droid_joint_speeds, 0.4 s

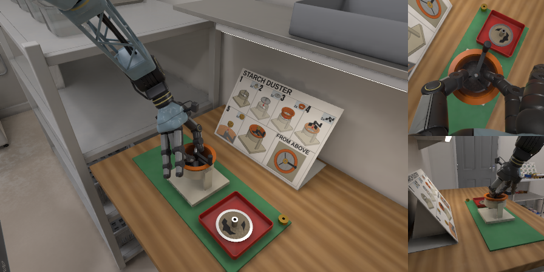R joints 9 32 27 114 117 -53 38, 697 5 144, 22 -48 -85, -91 -41 0, 32, tips 0 -29 176, 30 122 159, 0 26 178, -30 116 164. Torso joints 516. Camera 337 -498 686, 49 62 -61, 78 -62 0

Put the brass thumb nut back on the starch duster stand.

[0.12, -0.18, 0.08, -0.04, 0.17, -0.05, -0.32, 0.74, 0.000, -0.010, 0.000, 0.000, 0.000, 0.000, 0.000, 0.010, 0.003, 0.000, 0.000, 0.000, -0.001]
